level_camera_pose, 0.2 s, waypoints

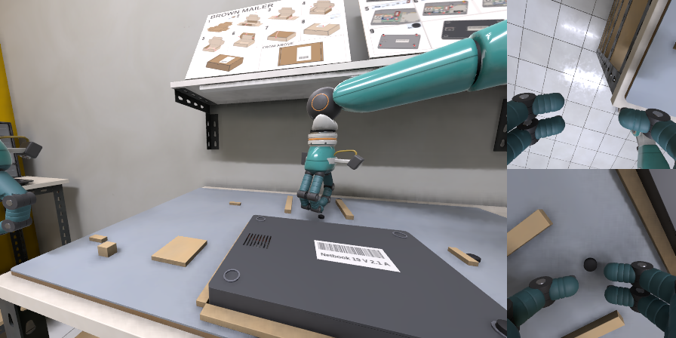R 153 148 382, 0 100 0, -71 0 -70, 22, tips 0 -20 130, 12 19 131, -12 19 131. L -382 124 223, 0 100 0, 100 0 1, 47, tips 0 32 129, 12 -31 131, -12 -31 130. Base. Head 0 8. Camera 977, 0 14 99, 100 0 0
R538537346500600500429500430022t500500500i500500500m500500500 L404531306500600500600500501047t500500500i500500500m500500500 B500500500 E500500

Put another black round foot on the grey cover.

R538540346499600501429500430022m500501500 Li500499500m500500501
